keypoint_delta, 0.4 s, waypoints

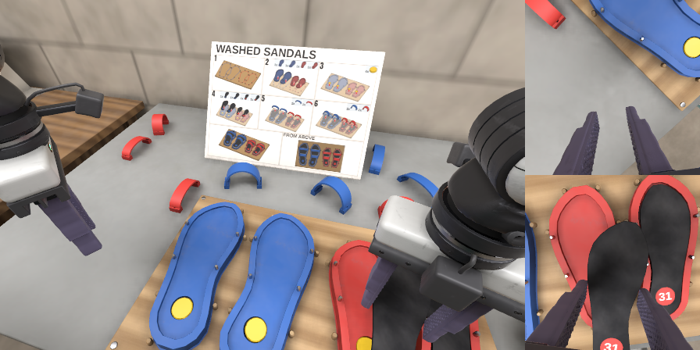R 176 348 127, 1 100 0, 85 -1 -53, 64. L -267 321 227, 0 100 0, 61 -1 -79, 35. Base. Camera 435, 0 66 75, 100 0 0

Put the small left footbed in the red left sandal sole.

R421513512496499476497501526 L500500500500500500500500500 B500500500
